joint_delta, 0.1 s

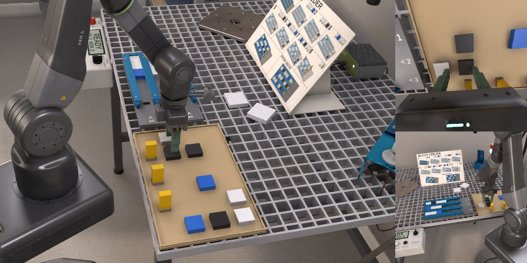R joints 5 28 118 2 33 20, 374 -91 913, 1 2 -100, -44 -90 -2, 52. Torso joints 482. Camera -274 -863 1771, 53 56 -63, 76 -65 6

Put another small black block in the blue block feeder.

R513498509486497499500
